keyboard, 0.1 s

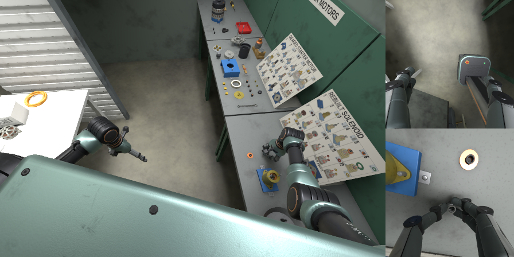R 417 833 317, -1 100 3, -40 -3 92, 7, tips 0 -12 145, 12 11 147, -12 12 146. L -288 681 254, 0 100 0, 97 0 -25, 126, tips 0 75 145, 12 -74 147, -12 -74 147. Base. Camera 1660, 0 86 50, 100 0 0

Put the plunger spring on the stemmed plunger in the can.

R> a2 r12 s10 x7
